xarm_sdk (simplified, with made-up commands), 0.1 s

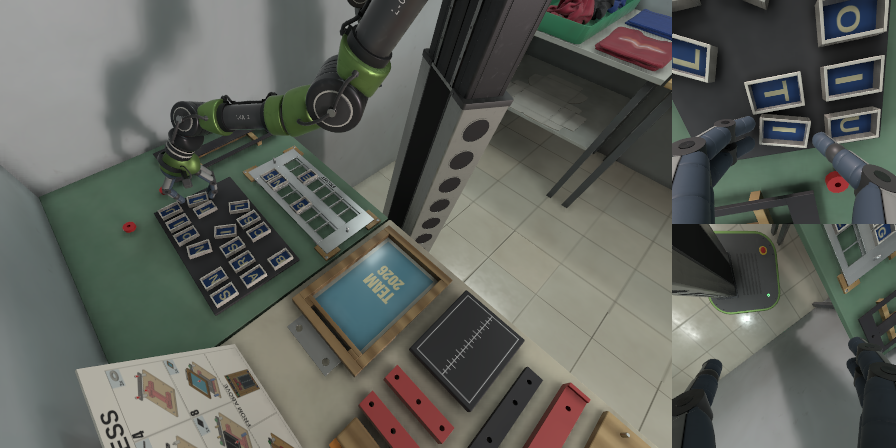R 80 -222 1037, 22 0 -98, 98 0 22, 126, tips 0 -75 146, 12 74 147, -12 74 147. L 581 29 884, 0 0 -100, 98 21 0, 59, tips 0 39 145, 12 -38 146, -12 -37 146. Base. Camera 336 647 1534, -14 -57 -81, -98 19 4
right.set_servo_cartesian([80.5, -221.7, 1037.2, 167.5, 0.0, 90.0])
right.set_gripper_position(850)
right.move_thumb(0.0, -75.0, 145.5)
right.move_index(11.5, 73.8, 146.7)
right.move_middle(-11.5, 73.8, 146.7)
left.set_servo_cartesian([581.2, 28.5, 883.6, 179.9, 0.1, 102.2])
left.set_gripper_position(399)
left.move_thumb(0.0, 38.7, 144.9)
left.move_index(11.5, -37.8, 146.3)
left.move_middle(-11.5, -37.5, 146.5)
base.move(0.0, 0.0, 0.0)

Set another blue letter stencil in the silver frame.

right.move_thumb(0.0, -74.8, 145.6)
right.move_index(11.5, 73.6, 146.8)
right.move_middle(-11.5, 73.6, 146.8)
left.set_servo_cartesian([581.9, 28.0, 876.3, 179.9, 0.2, 102.1])
left.set_gripper_position(402)
left.move_thumb(0.0, 38.9, 144.9)
left.move_index(11.5, -37.5, 146.3)
left.move_middle(-11.5, -37.5, 146.4)
